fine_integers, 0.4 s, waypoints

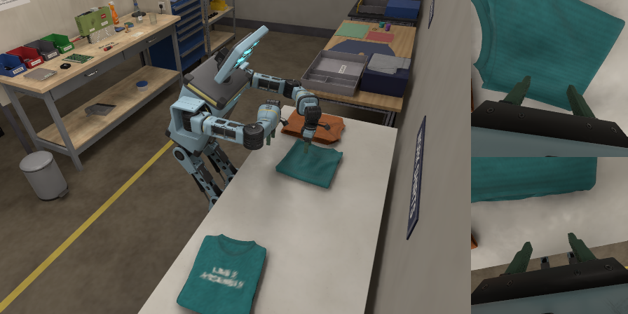R 373 32 915, 1 -6 -100, 5 -100 6, 72. L 582 42 920, 1 -8 -100, 5 -100 8, 72. Base. Camera 883 -1352 2013, -36 68 -64, 89 45 -3
37283,3185,91545,30784,822,102,7173,58220,4204,91975,30652,788,50,7205,0,0,0

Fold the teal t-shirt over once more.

42695,6401,91202,31001,158,1179,4969,62334,6337,91424,30824,301,1969,4993,4,4,0
